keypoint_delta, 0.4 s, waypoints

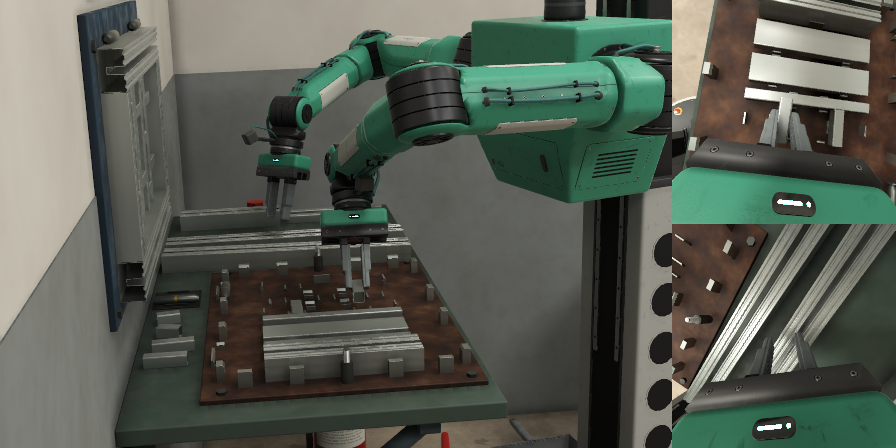R -137 486 1940, -16 95 -28, -75 7 66, 31. L 17 507 1538, 2 85 -53, -100 -1 -5, 18. Base. Camera 563, -1 26 97, 100 4 0

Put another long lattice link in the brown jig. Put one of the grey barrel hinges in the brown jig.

R533496601497511526526510549 L504504505515501500499500502 B500500500
